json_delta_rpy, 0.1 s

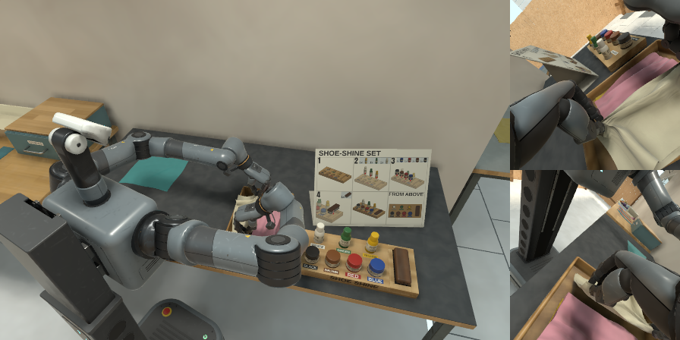R 348 -254 86, 0 3 -100, -28 96 3, 0, tips 17 45 120, 25 59 125, 6 55 123, -14 43 57. L 538 -206 86, -1 -3 -100, -27 96 -2, 0, tips 18 -29 123, 23 -43 122, 6 -39 120, -14 -42 56. Base. Camera -230 -667 994, 64 40 -66, 51 -86 -3

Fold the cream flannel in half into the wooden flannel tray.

{"right": {"position": {"x": 2.3, "y": -7.7, "z": -4.7}}, "left": {"position": {"x": 1.9, "y": -7.8, "z": -5.1}}}
